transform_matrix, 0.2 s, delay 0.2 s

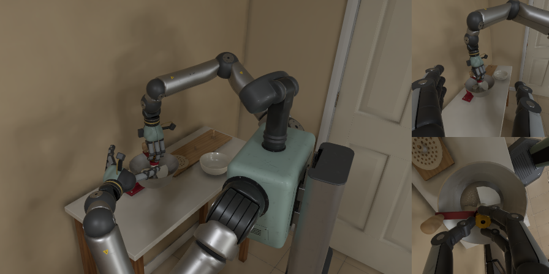R 565 -132 215, 0 0 -100, -84 54 0, 25, tips 0 -17 144, 23 5 142, 0 25 147, -23 6 142. L 450 140 378, 28 -96 -7, -94 -26 -21, 126, tips 0 76 145, 23 -74 147, 0 -74 147, -23 -74 147. Base. Camera -158 891 1010, 38 -78 -49, -89 -45 4
right matrix: -0.539 -0.842 -0.002 0.565 -0.842 0.539 -0.002 -0.132 0.003 0.001 -1.000 0.215; gripper: 0.025; thumb: 0.000 -0.017 0.144; index: 0.023 0.005 0.142; middle: 0.000 0.025 0.147; ring: -0.023 0.006 0.142
left matrix: -0.186 -0.941 0.281 0.450 -0.127 -0.261 -0.957 0.140 0.974 -0.214 -0.071 0.378; gripper: 0.126; thumb: 0.000 0.076 0.145; index: 0.023 -0.074 0.147; middle: 0.000 -0.074 0.147; ring: -0.023 -0.074 0.147
base: 0.000 0.000 0.000

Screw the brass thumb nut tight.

right matrix: -0.996 -0.085 -0.005 0.561 -0.085 0.996 0.000 -0.134 0.005 0.000 -1.000 0.215; gripper: 0.010; thumb: 0.000 0.006 0.132; index: 0.023 0.005 0.141; middle: 0.000 -0.002 0.138; ring: -0.023 0.005 0.141
left matrix: -0.186 -0.941 0.281 0.450 -0.126 -0.261 -0.957 0.140 0.974 -0.214 -0.070 0.378
